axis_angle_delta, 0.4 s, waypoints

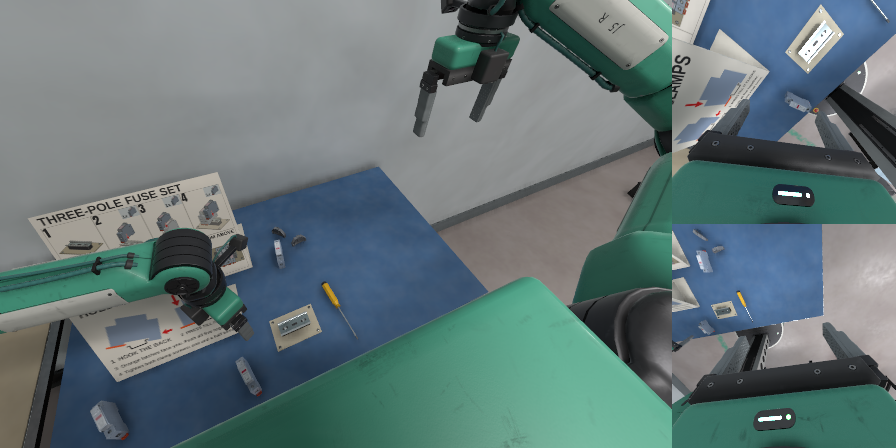R 436 -380 489, 0 0 -100, 0 -100 0, 110. L 388 85 199, -1 1 -100, -86 -50 0, 98. Base. Camera 125 -32 725, 58 -26 -77, -40 -92 0

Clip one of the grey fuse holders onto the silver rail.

right position: 0.0 0.0 0.0; rotation: -0.97 -0.23 0.06 0.1
left position: -7.6 1.8 -10.5; rotation: -0.01 0.01 -1.00 16.0
base: 0.0 0.0 0.0
